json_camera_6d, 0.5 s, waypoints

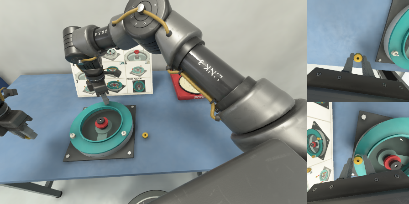R -226 -14 610, 0 67 74, 45 66 -60, 32. L -446 118 462, 0 67 74, 100 4 -5, 24. Base. Camera 527, 0 -67 -74
{"right": {"position": [-0.226, -0.014, 0.610], "rotation": [0.895, -0.330, 0.300, 0.445, 0.664, -0.600], "gripper": 0.032}, "left": {"position": [-0.446, 0.118, 0.462], "rotation": [0.063, -0.744, 0.666, 0.998, 0.045, -0.045], "gripper": 0.024}, "base": [0.000, 0.000, 0.000]}

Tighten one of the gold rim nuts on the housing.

{"right": {"position": [-0.225, -0.013, 0.610], "rotation": [0.903, -0.319, 0.287, 0.429, 0.672, -0.603], "gripper": 0.000}, "left": {"position": [-0.445, 0.118, 0.461], "rotation": [0.063, -0.744, 0.665, 0.998, 0.045, -0.045], "gripper": 0.000}, "base": [0.000, 0.000, 0.000]}
